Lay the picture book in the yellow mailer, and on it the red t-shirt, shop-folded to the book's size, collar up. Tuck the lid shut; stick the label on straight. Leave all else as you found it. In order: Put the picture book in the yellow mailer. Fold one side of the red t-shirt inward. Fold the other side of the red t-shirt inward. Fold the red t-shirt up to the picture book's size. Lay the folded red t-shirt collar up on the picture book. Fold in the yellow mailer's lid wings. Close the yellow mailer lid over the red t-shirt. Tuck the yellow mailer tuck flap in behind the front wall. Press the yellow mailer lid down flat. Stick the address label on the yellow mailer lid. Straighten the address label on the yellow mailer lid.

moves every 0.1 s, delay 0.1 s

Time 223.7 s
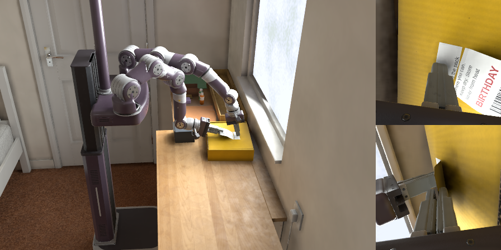C531 R548777699597526501474597500016e482694690 L569782698523597500403523501000e500687714

L499502500
R499499500
R497498500
R495498499
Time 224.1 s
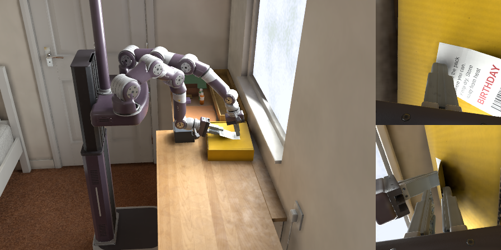C531 R548777699597526501474597500016e482694690 L569782698523597500403523501000e500687714

R495498499
R495498499
R494498500
R494498500
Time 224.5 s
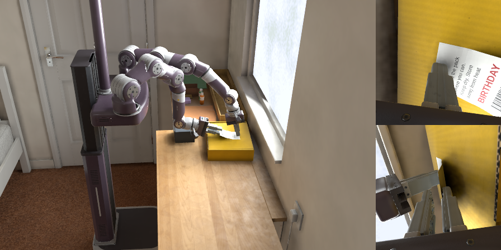C531 R546776698597526501474597500016e481693690 L569782698523597500403523501000e500687714

R494497499
R494497499
R495497500
R495498499
